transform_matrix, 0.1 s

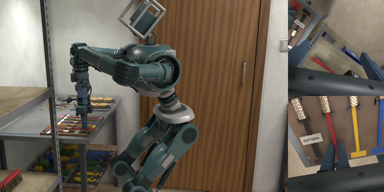R 372 -32 28, 0 0 -100, -45 -89 0, 7. L 401 162 231, 0 0 -100, 0 100 0, 110. Base. Camera 582 1465 582, -33 -91 -26, -94 34 0
right matrix: 0.893 -0.451 -0.002 0.372 -0.451 -0.893 0.000 -0.032 -0.002 0.001 -1.000 0.028; gripper: 0.007
left matrix: -1.000 0.000 0.000 0.401 0.000 1.000 0.000 0.162 0.000 0.000 -1.000 0.231; gripper: 0.110
base: 0.000 0.000 0.000

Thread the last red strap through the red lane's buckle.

right matrix: 0.893 -0.451 -0.002 0.372 -0.451 -0.893 0.000 -0.032 -0.002 0.000 -1.000 0.028; gripper: 0.015
